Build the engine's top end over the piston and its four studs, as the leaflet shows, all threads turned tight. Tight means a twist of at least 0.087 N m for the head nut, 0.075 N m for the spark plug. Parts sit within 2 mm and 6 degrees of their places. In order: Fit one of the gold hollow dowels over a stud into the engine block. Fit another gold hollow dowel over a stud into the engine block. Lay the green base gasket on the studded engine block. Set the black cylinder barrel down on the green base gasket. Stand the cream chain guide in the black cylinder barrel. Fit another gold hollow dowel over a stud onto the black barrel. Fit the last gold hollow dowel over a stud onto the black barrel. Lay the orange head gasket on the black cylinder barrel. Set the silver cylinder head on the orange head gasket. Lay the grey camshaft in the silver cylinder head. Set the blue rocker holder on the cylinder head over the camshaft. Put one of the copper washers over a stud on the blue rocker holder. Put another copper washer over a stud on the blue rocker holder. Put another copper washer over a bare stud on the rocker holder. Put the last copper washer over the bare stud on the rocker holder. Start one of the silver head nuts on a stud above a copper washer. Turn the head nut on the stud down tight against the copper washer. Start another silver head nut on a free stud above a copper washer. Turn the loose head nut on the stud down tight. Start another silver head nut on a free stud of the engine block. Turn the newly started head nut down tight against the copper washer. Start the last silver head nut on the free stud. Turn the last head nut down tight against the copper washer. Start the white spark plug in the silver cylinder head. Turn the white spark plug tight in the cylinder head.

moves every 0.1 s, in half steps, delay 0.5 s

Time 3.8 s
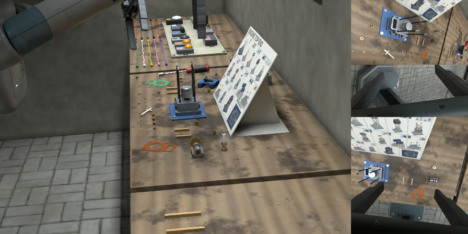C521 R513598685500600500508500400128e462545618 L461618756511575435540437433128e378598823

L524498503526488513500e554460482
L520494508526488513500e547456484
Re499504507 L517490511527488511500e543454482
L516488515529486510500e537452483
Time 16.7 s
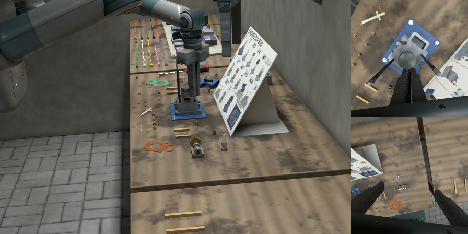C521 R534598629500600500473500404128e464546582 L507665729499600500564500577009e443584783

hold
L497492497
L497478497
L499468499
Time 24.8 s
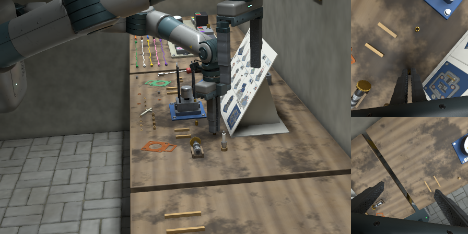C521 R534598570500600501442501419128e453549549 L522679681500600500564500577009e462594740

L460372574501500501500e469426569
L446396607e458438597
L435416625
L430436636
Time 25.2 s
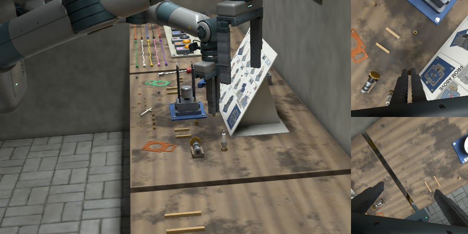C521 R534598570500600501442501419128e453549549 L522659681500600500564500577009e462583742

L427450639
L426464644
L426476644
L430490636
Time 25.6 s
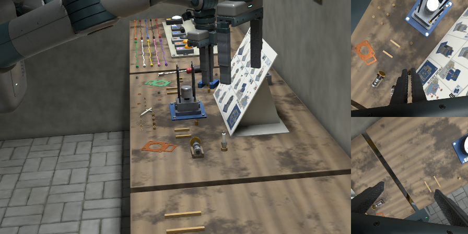C521 R534598570500600501442501419128e453549549 L517637691501600500564499577009e457570753

L435500625e425510591
L447514600e438514571
L460522574e454516550
L474524544e473516530
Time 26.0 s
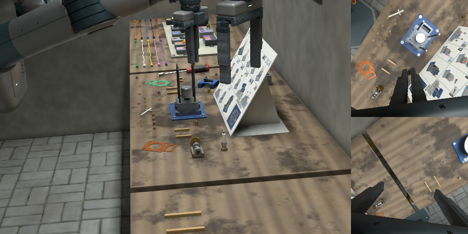C521 R534598570500600501442501419128e453549549 L506627714501600500564500577009e446565775

L487520523
L493512510
hold
hold
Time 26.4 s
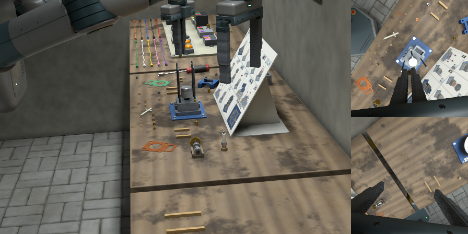C521 R534597571500600501442501419128e453549549 L496627736500600500564500577009e432567792

hold
hold
hold
L499498499
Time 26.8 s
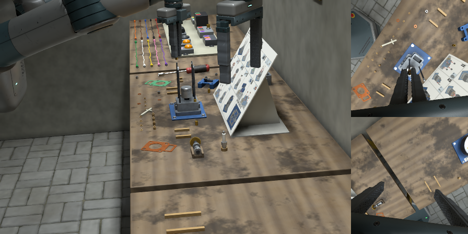C521 R534598571500600501442500419128e453549549 L493631742500600500564500577009e428569797

L498498496
hold
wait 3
L497504500
L499508499
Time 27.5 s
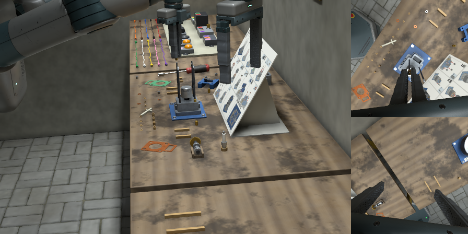C521 R534598571500600501442500419128e453549549 L493631742500600500564500577009e428569797

L499510499
L499510499
L497508500
L497508500
hold
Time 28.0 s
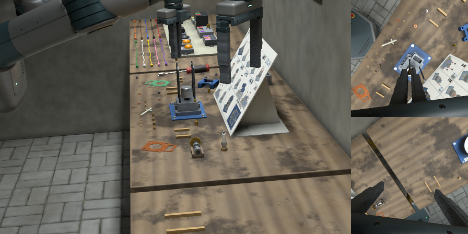C521 R534598571500600501442500419128e453549549 L493631741500600500564500577009e428569797

hold
hold
hold
Re506510514 L499538499
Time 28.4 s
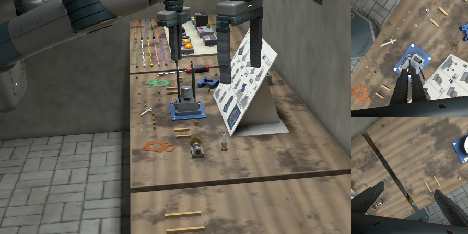C521 R534598571500600501442500419128e453549549 L493633741500600500564500577009e429570797

L499578499
L497610500
L499616499
L497618500
L497614500
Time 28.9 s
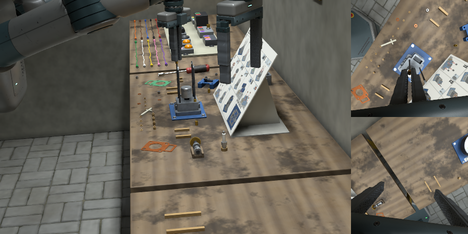C521 R534598571500600501442500419128e453549549 L493634741500600500564500577009e429570797

L497590500
L499560499
L499532499
L497516500
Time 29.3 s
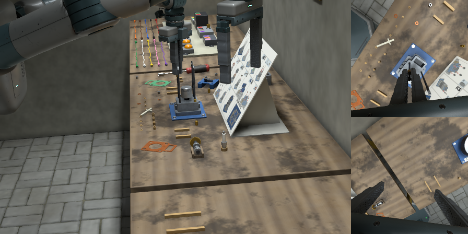C521 R534598571500600501442500419128e453550550 L493649741499600500564500577009e429578797

L497506500
L497506500500500500510
L497504500500500500505
hold
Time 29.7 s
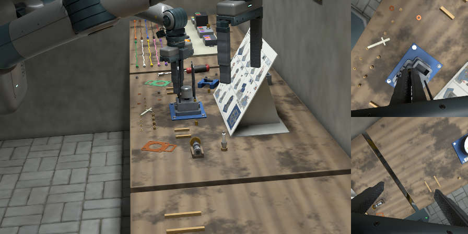C521 R534598571500600501442500419128e453550550 L493664741499600500564500577009e430586797

L499496499500500500500
L497492500
L497480500e504484496
L499468501e503480497
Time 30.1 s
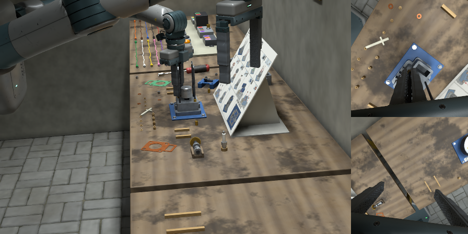C521 R534597570500600501442501419128e453550550 L493667741500600500564500577016e430587797

L499472499
L499486499
hold
hold
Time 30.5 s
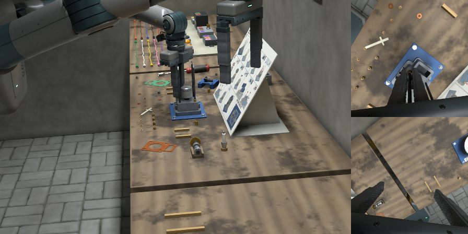C521 R534598571500600501442500419128e453550550 L493668741500600500564500577014e430588797

L497500500500500500495
L497498500
hold
hold
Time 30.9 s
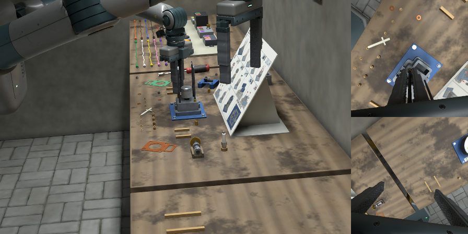C521 R534598570500600501442501419128e453550550 L493664741500600500564500577014e430585797

L497504500
L497516500
L497528500
L499534499
L499532499
hold
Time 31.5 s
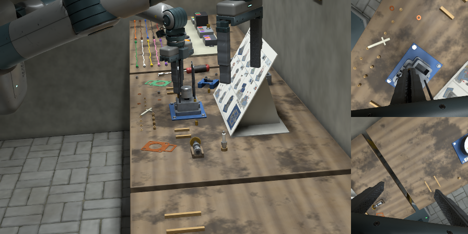C521 R534598571500600501442500419128e453550550 L493664741499600500564500577007e430585797

L497526500
hold
hold
hold
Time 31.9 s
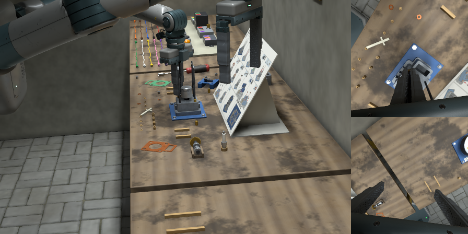C521 R534597570500600501442501419128e453550550 L493666741500600500564500577007e430586797

L497512500
L497494500
L497470500
L499442499500500500508
L497398500
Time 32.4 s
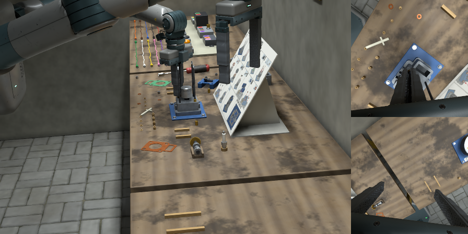C521 R534598570500600501442501419128e453550550 L493667741500600501564500577007e430587797

L496368499
L496346499e498428493
R497500500 L497344503e498424490
L493356523500498500500
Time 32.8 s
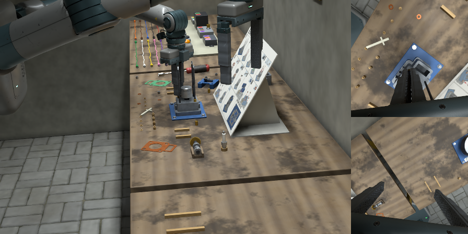C521 R534598571500600501442500419128e453550550 L493665741499600500564500577007e430586797

L485382549500496500500
L472432591500492500500
L463482623499490501500
L457524645499488501500
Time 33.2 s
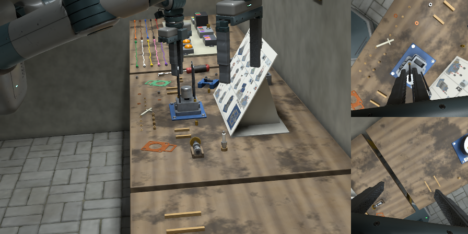C521 R534597570500600501442501419128e453550550 L493644741500600501564500577015e429578797

L457544651500488500540e414536562
L456554649500488500540e413536556
L457560645501488501540e419534548
L457564642503488500538e424538542
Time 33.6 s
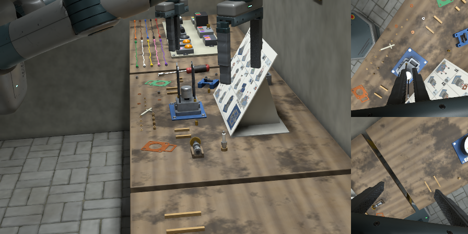C521 R534598570500600501442501419128e453550550 L491626748500600501563499578015e424568800

L458570641503488500500e431536534
L460574639501488499500e435536530
L460580636500488500500e443534524
L462588631501488499500
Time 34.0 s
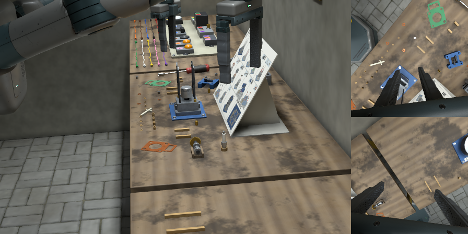C521 R534598571500600501442500419128e453550550 L484633776500600499556501583056e409574811

L463594623501488499500
L467598608501488499500
L472594591501490499500
L480584563501492499500
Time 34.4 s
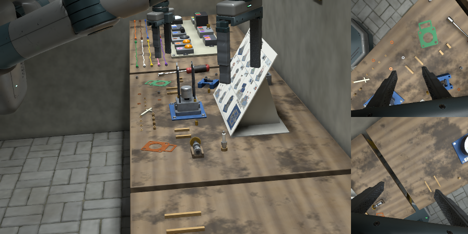C521 R534598571500600501442500419128e453550550 L478645799500600500551500586079e396580818

L486570539503494500500
L494550519
L496534507501496499500
hold
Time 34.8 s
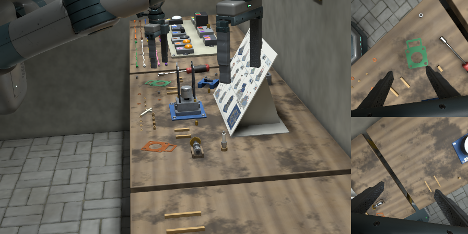C521 R534598571500600501442500419128e453550550 L473661820500600499544501590083e388586821

L497506500500498500500
hold
hold
hold
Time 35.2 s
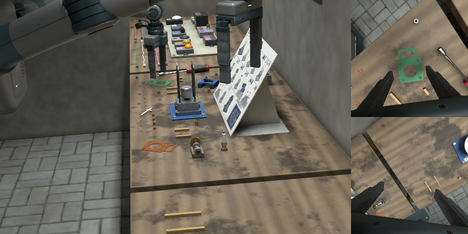C521 R534598571500600501442500419128e453550550 L471673827500600500542500591083e387590822

hold
hold
L498496496
hold
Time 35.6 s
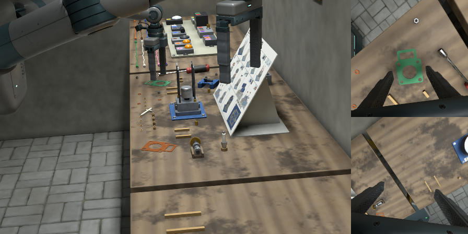C521 R534598571500600501442500419128e453550550 L471675827500600500541500591083e387590822

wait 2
L497512497
L496526499
L496534499
L496530499
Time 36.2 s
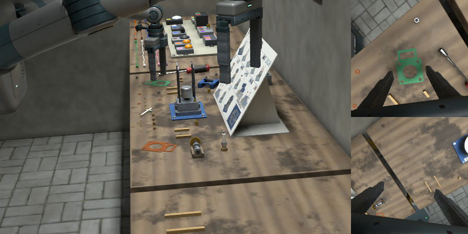C521 R534598571500600501442500419128e453550550 L471675827500600500541500591083e387590822

L499522499
L499514499
hold
hold
L497500497500500500485
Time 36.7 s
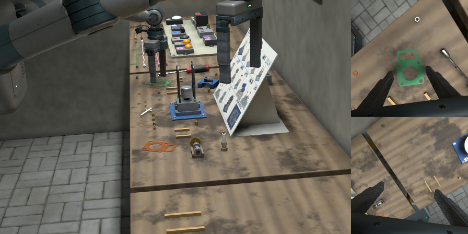C521 R534598571500600501442500419128e453550550 L471677827500600500541500591083e388591822

hold
hold
hold
hold
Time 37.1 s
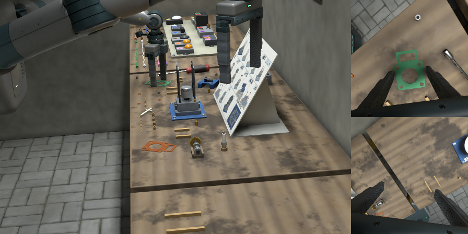C521 R534598571500600501442500419128e453550550 L471682827500600500541500591083e388592821

hold
L500472494500506500500
L502442489500514500500e501478501
L510402468500524500500
L516380447500532500500
L525374420500538500500
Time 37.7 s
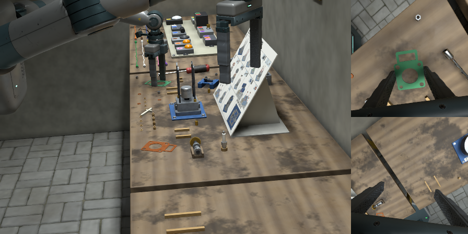C521 R534598571500600501442500419128e453550550 L471682827500600500541500591071e388592821

L532378402500540500500
L536390386500542500500
L541398378500542500500
L542408371499542501500e572462471
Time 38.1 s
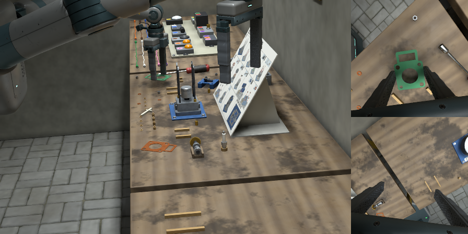C521 R534598571500600501442500419128e453550550 L471675825500600500546500589071e387590822

L543414366499542501500e580460465
L543422361500542500500e586458459
L546430358500542500500
L546436355500542500500
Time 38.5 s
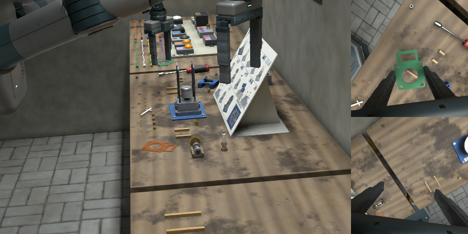C521 R534598571500600501442500419128e453550550 L477652808501600500567499574071e391584820

L547444353500542500500
L548452352500542500500
L550462350500542500500e600470423
L547476356497538500500e591476424
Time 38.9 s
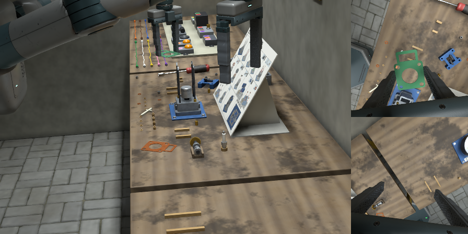C521 R534598571500600501442500419128e453550550 L483640789500600500582500558071e402578816

L542492371499534499500
L531512398499528499500
L522526428499522499500
L511530458499516499500
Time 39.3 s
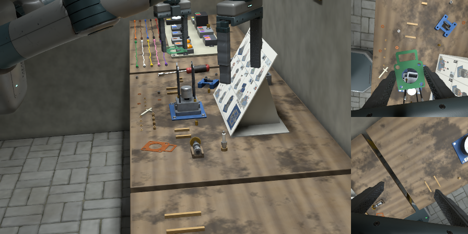C521 R534598571500600501442500419128e453550550 L491631765500600501593500536071e417572806

L505526480499510499500
hold
L499506499500502500500
hold
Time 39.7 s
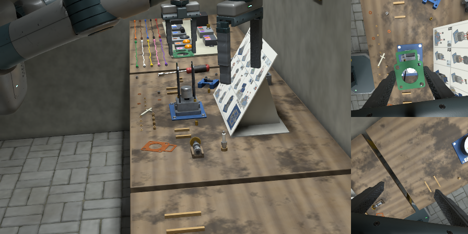C521 R534598570500600501442500419128e453550550 L498628742500600500599500516071e431569794

hold
hold
hold
hold
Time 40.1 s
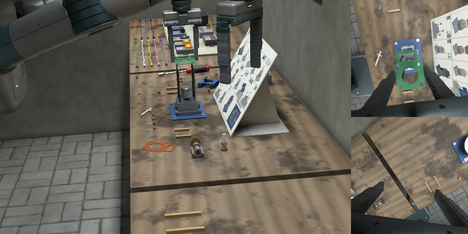C521 R534598571500600501442500419128e453550550 L500633737500600500600500509071e434571791

L497500503
L496500504
hold
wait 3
L499502499
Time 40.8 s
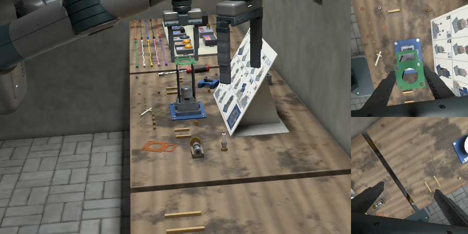C521 R534598570500600501442501419128e453550550 L500633737500600500600500509071e434572791

L497508500
L497512500
L497512500
L499510501
hold
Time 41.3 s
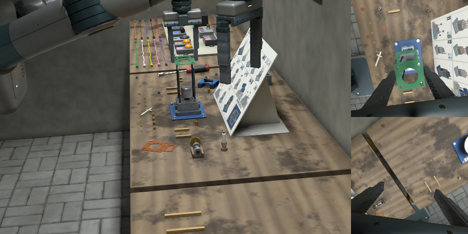C521 R534598570500600501442500419128e453550550 L500634737500600500600500509071e434572792

L497504500
hold
hold
L499498499
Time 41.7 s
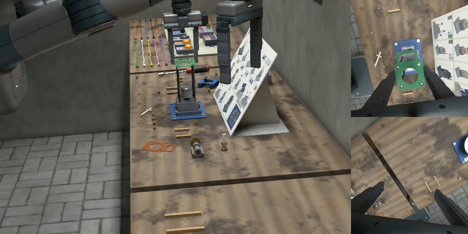C521 R534598571500600501442500419128e453550550 L500636737500600500600500509071e434573792

hold
hold
hold
L497524500
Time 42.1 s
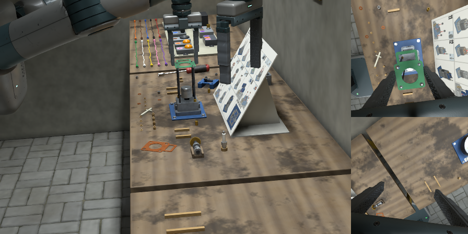C521 R534598571500600501442500419128e453550550 L500637737500600500600500509071e434573792

L497550500
L497572500
L499578501
L499578501
L497578500e504534498
L497578500
L496576499
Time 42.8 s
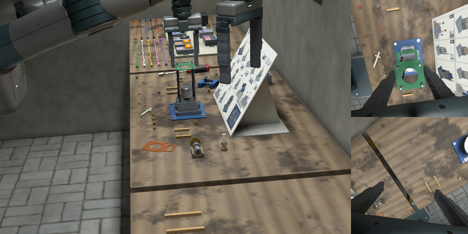C521 R534598570500600501442501419128e453550550 L500640737500600500600500509071e434575792

L497562500
L499546499
L499530499
L499520499
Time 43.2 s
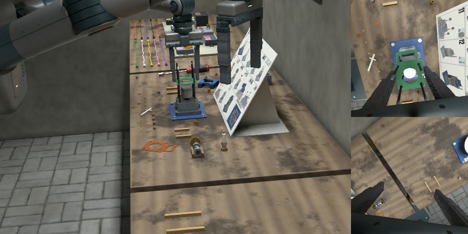C521 R534598571500600501442500419128e453550550 L500653737500600500600500509071e435581792

L497512500
hold
hold
hold
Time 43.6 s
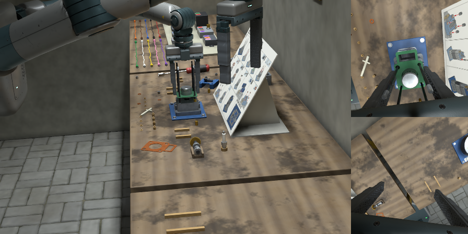C521 R534598571500600501442500419128e453550550 L500664737500600500600500509071e435586792

hold
L499498501500500500510
L499498501500500500509
hold
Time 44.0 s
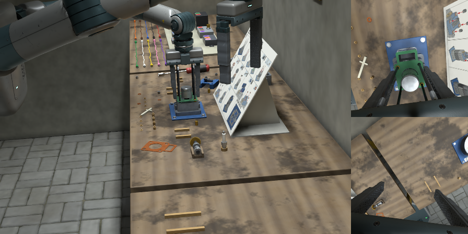C521 R534598571500600501442501419128e453550550 L500668737500600500600500509071e435588792

hold
L499486499
L499466499
L499436499
L497408500
